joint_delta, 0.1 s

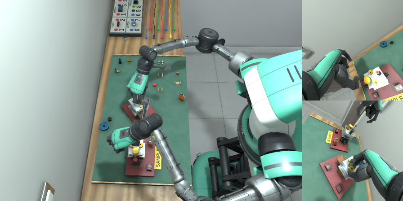R joints 94 55 -72 92 104 -71 -29, 553 -184 145, 0 -1 -100, 43 90 -1, 11, tips 14 33 124, 24 59 125, 6 60 125, -10 40 59, -21 40 53. L joints 95 28 -62 89 55 -94 51, 606 80 213, 0 0 -100, -100 0 0, 38, tips 15 -10 114, 15 -83 115, 6 -43 74, -10 -41 66, -22 -39 60. Torso joints 216. Base. Camera 488 522 1157, 2 -57 -82, -100 -2 0

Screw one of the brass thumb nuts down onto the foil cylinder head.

R526543465619319556874489t504520493i498491496m500491496r500501499l500501498 L501500500500500499500501t500500500i500500500m500500499r500500500l500500500 B500500500
